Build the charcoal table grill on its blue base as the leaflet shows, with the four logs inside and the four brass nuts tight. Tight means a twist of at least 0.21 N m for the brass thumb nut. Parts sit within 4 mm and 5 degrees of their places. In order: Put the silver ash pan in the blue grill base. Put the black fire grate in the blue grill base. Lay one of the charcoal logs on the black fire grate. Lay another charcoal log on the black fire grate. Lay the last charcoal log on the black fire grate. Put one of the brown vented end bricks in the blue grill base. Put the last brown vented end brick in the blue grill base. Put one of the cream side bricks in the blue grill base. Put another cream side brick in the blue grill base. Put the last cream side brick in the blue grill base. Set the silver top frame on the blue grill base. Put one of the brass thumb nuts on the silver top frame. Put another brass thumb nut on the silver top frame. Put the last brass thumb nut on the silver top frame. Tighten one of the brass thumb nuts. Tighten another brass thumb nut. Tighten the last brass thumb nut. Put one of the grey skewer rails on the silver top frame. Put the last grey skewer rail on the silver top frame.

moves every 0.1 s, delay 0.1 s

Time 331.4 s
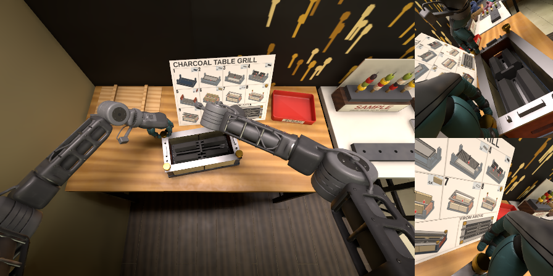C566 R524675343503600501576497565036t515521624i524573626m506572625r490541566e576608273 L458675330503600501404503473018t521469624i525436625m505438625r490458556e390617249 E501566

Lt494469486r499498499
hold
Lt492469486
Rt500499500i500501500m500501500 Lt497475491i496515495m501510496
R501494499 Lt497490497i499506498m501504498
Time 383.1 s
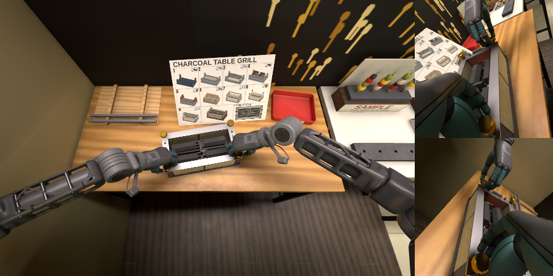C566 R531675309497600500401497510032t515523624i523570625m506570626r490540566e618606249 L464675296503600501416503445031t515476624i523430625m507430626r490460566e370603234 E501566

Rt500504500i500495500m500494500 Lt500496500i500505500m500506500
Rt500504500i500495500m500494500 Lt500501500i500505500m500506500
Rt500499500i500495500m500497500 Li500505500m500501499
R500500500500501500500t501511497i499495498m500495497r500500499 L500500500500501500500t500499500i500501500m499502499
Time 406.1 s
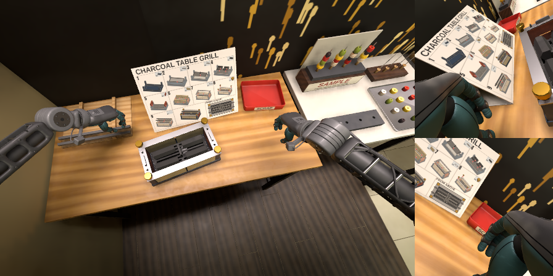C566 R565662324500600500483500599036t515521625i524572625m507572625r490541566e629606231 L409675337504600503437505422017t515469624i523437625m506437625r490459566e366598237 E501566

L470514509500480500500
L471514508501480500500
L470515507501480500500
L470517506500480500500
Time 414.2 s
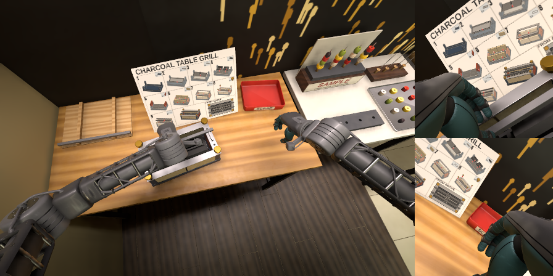C566 R565662324500600500483500599036t515521625i524572625m507572625r490541566e629607231 L464674324499600504538504408020t515471624i524436625m506436625r490460566e394625249 E501566

L449488508500503500500
L446496507500503500500
L445498507500504500500
L444500507500504500500
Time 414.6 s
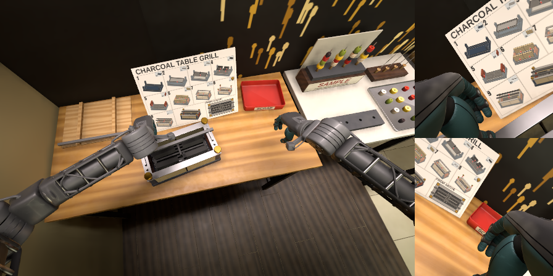C566 R565662324500600500483500599036t515521625i524572625m507572625r490541566e629606231 L443670327499600504533505406020t515471624i524435625m506436625r490460566e379616242 E501566

L445501507500503500500e472474481
L446504507500503500500e475474482
L445506508501503500500
L446511507501503500500
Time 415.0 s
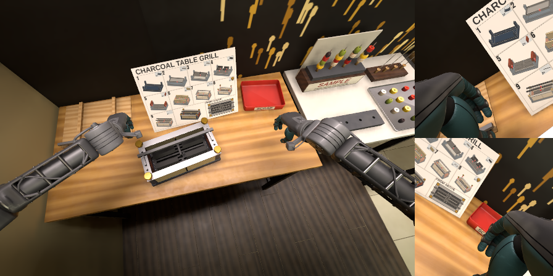C566 R565662324500600500483500599036t515521625i524572625m507572625r490541566e629606231 L423671330499600504529504404020t515471624i524435625m506436625r490460566e370607236 E501566

L448514507500503500500
L449519507500503500500
L450522507501503500500
L451526506501503500500
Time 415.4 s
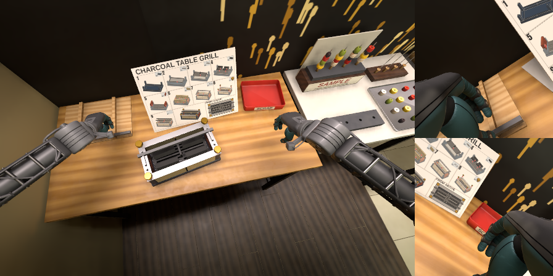C566 R565662324500600500483500599036t515521625i524572625m507572625r490541566e629606231 L398678333499600505524505403020t515471624i524435625m506436625r490460566e365601229 E501566

L454529506500503500500
L458531506500502500500
L464530505501502500500
L473523503e505505507
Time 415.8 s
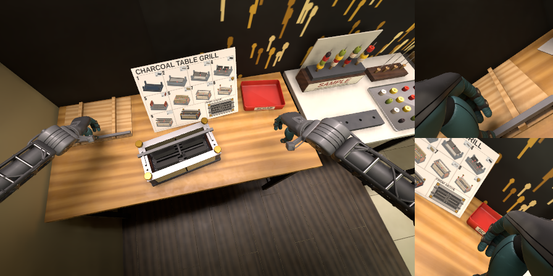C566 R565662324500600500483500599036t515521625i524572625m507572625r490541566e629606231 L379691336500600505520505402020t515471624i524435625m506436625r490460566e366604230 E501566

L483515502
L492507502
L498503500500501500500
hold
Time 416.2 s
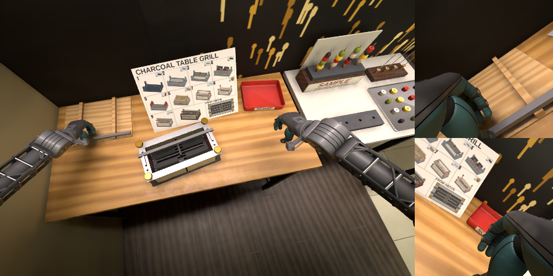C566 R569659324500600500483500599036t515521625i524572625m507572625r490541566e632603231 L377693337500600506519505402020t515471624i524435625m506436625r490460566e370601232 E501566

hold
L500506500
L499513501500499500500
L500515500
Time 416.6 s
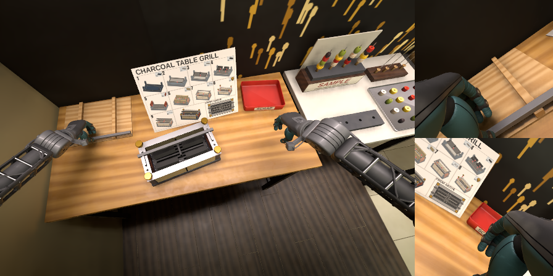C566 R568659325500600500483500599036t515521625i524572625m507572625r490541566e632603231 L376694338500600506518505402020t515471624i524435625m506436625r490460566e371602233 E501566

L500512500
L500507500
hold
hold
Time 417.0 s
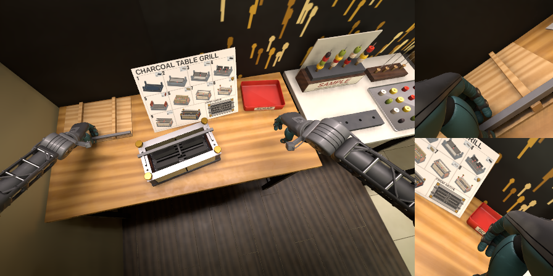C566 R569659325500600500483500599036t515521625i524572625m507572625r490541566e632603231 L377699338500600506519506402020t515471624i524435625m506436625r490460566e373604234 E501566

hold
Lt500495500i500505500m500504500
hold
Lt500495500i500506500m500504500
Lt500495500i500506500m500504500
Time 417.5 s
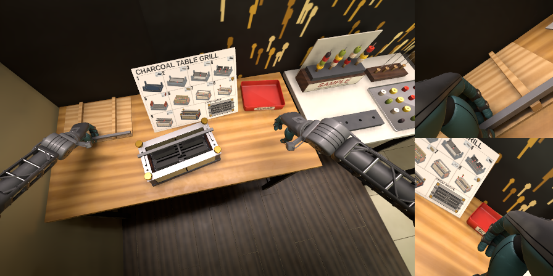C566 R569659325500600500483500599036t515521625i524572625m507572625r490541566e632603231 L377699338500600506519506402012t515467624i524440626m506439625r490460566e373604234 E501566

Lt500501500i500506500m500504501
Li499501499m500505500
Lt501490497i498505498m500502498r500500499
Lt502480494i498507497m499504497r500500497
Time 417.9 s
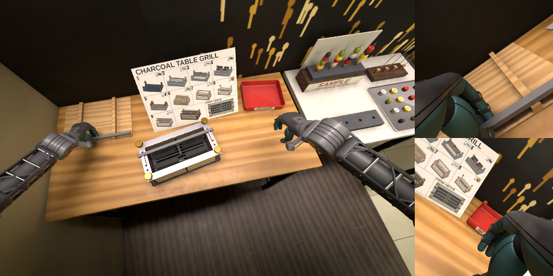C566 R569659325500600500483500599036t515521625i524572625m507572625r490541566e632603231 L377699338500600506519506402010t515468625i524443626m507443626r490460566e373604234 E501566

L501497500t502475491i498510497m499507496
L502491500t502477491i498511496m499508496r500500497
L508482499i498512495m500509495r500500497
L517472497500499500500t502479492m500510495r500500497
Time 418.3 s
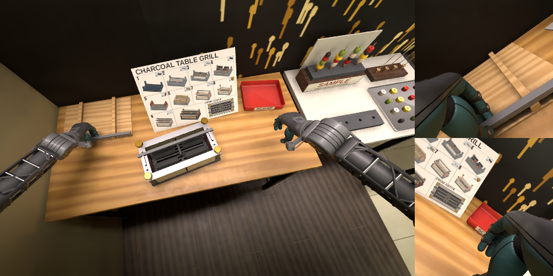C566 R569659324500600499483501599036t515521625i524572625m507572625r490541566e632603231 L377698337500600505519505402007t515464624i524443626m506442625r490460563e372604233 E501566

L528465494r500500497
L536462491500498500500
L540463490500498500500i497511496r500499497
L543466489500498500500
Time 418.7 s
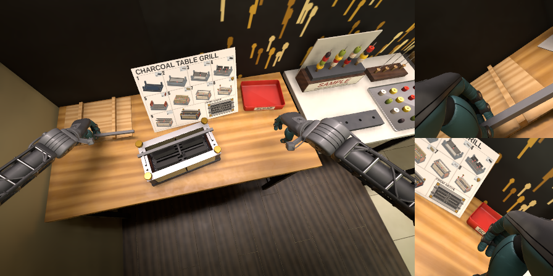C566 R569659324500600499483501599036t515521625i524572625m507572625r490541566e632603231 L390682334500600506521506402007t515464624i524444625m507442625r490459559e367597228 E501566

R500500500 L546469489500498500500
L548473488499497500500t503478492r500499499e501500504
L550477488499497500500e504504508
L551481488500498500500e507510510
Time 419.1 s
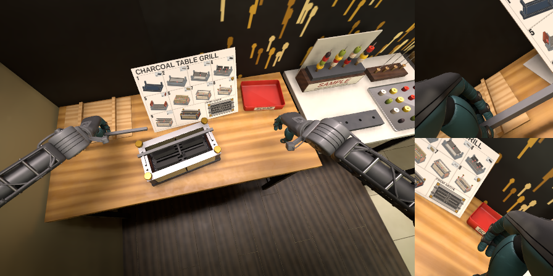C566 R569659324500600499483501599036t515521625i524572625m507572625r490541566e632603231 L409670329499600505525506403007t515464624i524443626m507442625r490458557e368597229 E501566

L552487487500498500500e511516512
L554491487499497499500e515521514
L554493487499497499500e520523517
L554497486500497500500e524526518
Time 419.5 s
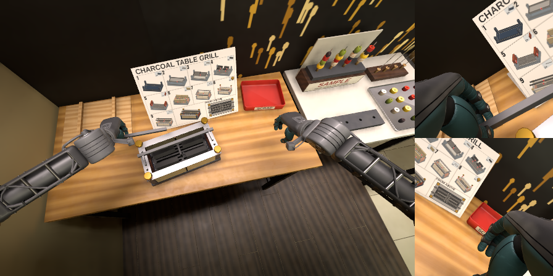C566 R565662324500600500483500599036t515521625i524572625m507572625r490541566e629606231 L427668323499600505529505404007t515464625i524443626m507442625r490458556e370609234 E501566

L554499486500497500500e527527519
L555499486500498500500e531527520
L554499487500498500500e535527519
L554500487500497500500e538526519
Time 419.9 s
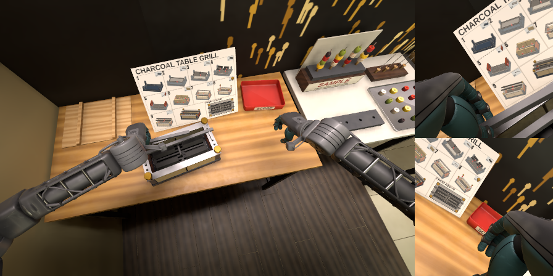C566 R565662324500600499483501599036t515521625i524572625m507572625r490541566e629606231 L450668317499600506533506406007t515464625i524443626m507442625r490458556e383620242 E501566

L552504487499497500500e539523518
L549509488499498500500e539521514
L537514490500498500500e531517508
L520516494500499500500
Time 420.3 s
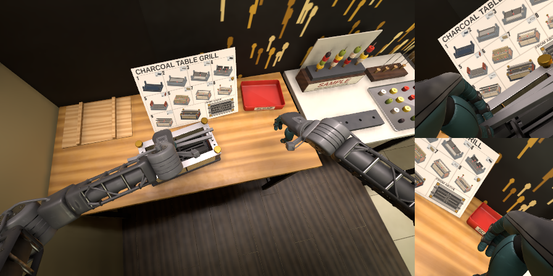C566 R565662324500600500483501599036t515521625i524572625m507572625r490541566e629606231 L471670311499600505536505407007t515464625i524443626m507442625r490458556e398629247 E501566

L506512498
L501505500
hold
hold
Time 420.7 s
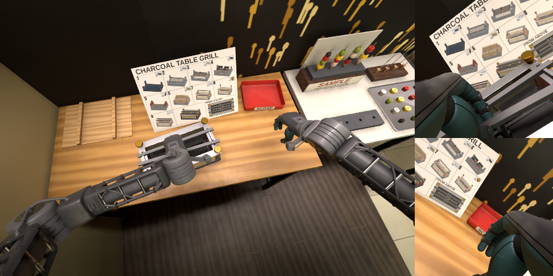C566 R565662324500600499483501599036t515521625i524572625m507572625r490541566e629606231 L474675310499600505537505407007t515464625i524443626m507442625r490458556e400631247 E501566

hold
L499505500500497498500
L499511500500494497500
L500513500t504478491i498511496m498511495r499499499
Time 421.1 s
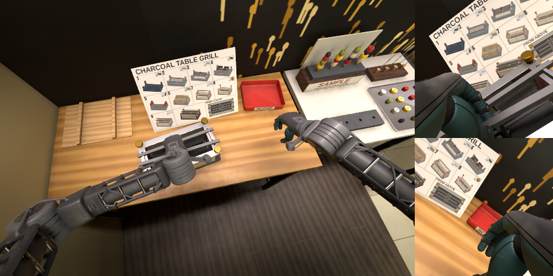C566 R565662324500600500483500599036t515521625i524572625m507572625r490541566e629606231 L474675310500600505539505408007t515464625i524443626m507442625r490458556e400631247 E501566

L500511501500498499500
L500507500
L500502500
hold
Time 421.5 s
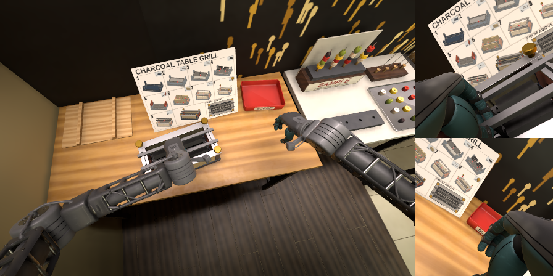C566 R565662324500600499483501599036t515521625i524572625m507572625r490541566e629606231 L474681310502600505543503410007t515464624i524443626m506442625r489457556e401633245 E501566

hold
L500500500t503484494i498508497m500508496
Lt501494498i499503499m500503499
Lt500501500i500499500m500499500
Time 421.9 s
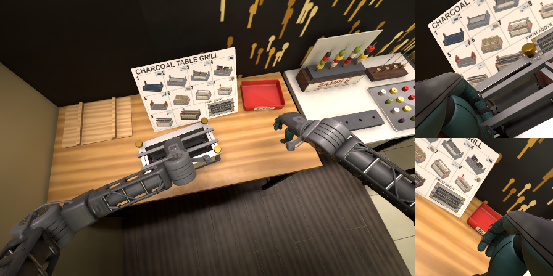C566 R565662324500600500483500599036t515521625i524572625m507572625r490541566e629606231 L474681310502600505543504410007t515465624i524443626m506442625r489457556e401633245 E501566

Lt500503500i500497500m500497500
Lt500504500i500495500m500495500
Lt500505500i500492500m500493500r500502504
Li500495500m500497500r501503506
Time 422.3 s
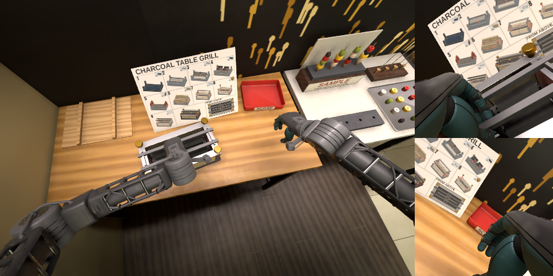C566 R565662324500600500483500599036t515521625i524572625m507572625r490541566e629606231 L474681310502600505543503410018t514470625i524437626m506436625r489457557e401633245 E501566

Lt501501500r501502507
Lr500501506
Li500501500r500500504
L500499500
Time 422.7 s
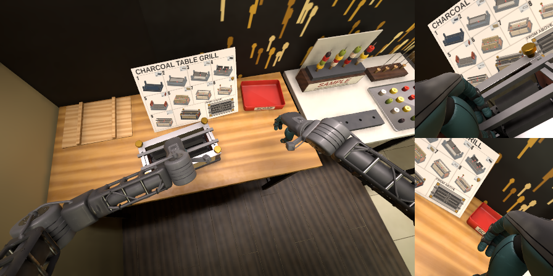C566 R565662324500600500483500599036t515521625i524572625m507572625r490541566e629606231 L474681310502600505543503410020t515471625i524435626m506436625r490460565e401633245 E501566

L499494500r500500501
L496487500500501500500
L485478499500503500500
L473473498500505500500e470482496
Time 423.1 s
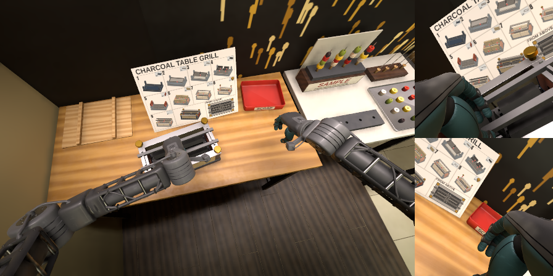C566 R565662324500600500483500599036t515521625i524572625m507572625r490541566e629606231 L472675310502600505541504409020t515471625i524436626m506436625r490460566e398631245 E501566

L461475496499507500500e458475490
L453481495498509501500e452470482
L449488494498510501500e451465475
L448492495499510500500e453460472
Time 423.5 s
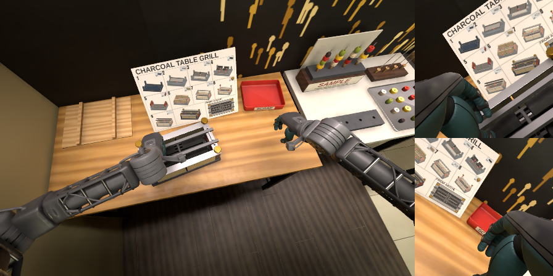C566 R565662324500600500483500599036t515521625i524572625m507572625r490541566e629606231 L453667308502600503529502404020t515471625i524436626m506436625r490460566e379619238 E501566

L447494495499510500500
L447494495499510500500
L448493495499510500500
L448493495499509501500
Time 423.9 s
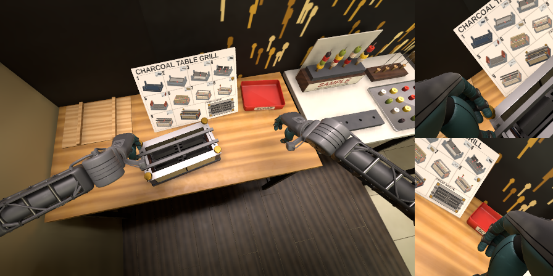C566 R565662324500600500483500599036t515521625i524572625m507572625r490541566e629606231 L434665306502600502517501401020t515471625i524436626m506436625r490460566e366605228 E501566

L450494495499509501500
L455494496499508500500
L467496496499506500500
L479498498500504500500
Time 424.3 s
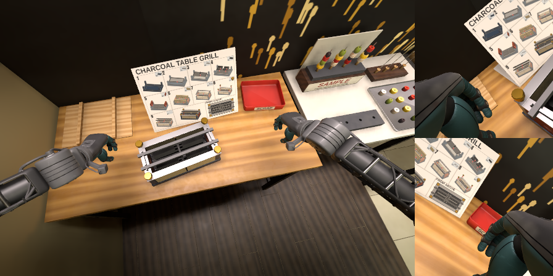C566 R565662324500600500483500599036t515521625i524572625m507572625r490541566e629606231 L413663304501600500503500400020t515471625i524436626m506436625r490460566e356581215 E501566

L490499499500502500500
hold
L500500500
hold
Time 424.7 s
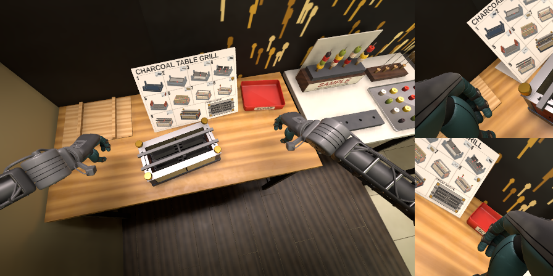C566 R565662324500600500483500599036t515521625i524572625m507572625r490541566e629606231 L411662304501600500502500400020t515471625i524436626m506436625r490460566e356578214 E501566

hold
hold
hold
hold
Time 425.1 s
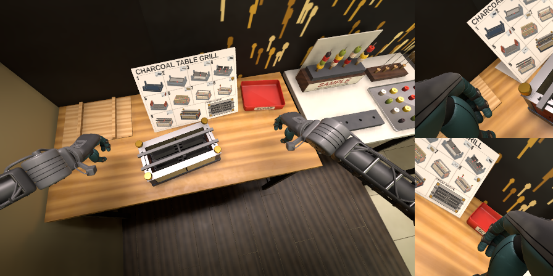C566 R565662324500600500483500599036t515521625i524572625m507572625r490541566e629606231 L411662304501600500502500400020t515471625i524436626m506436625r490460566e356578214 E501566

hold
hold
hold
hold
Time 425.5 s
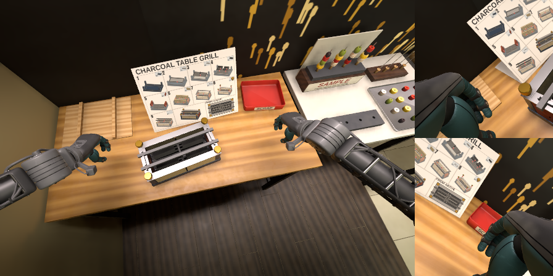C566 R565662324500600500483500599036t515521625i524572625m507572625r490541566e629606231 L411662304501600500502500400020t515471625i524436626m506436625r490460566e356578214 E501566

done
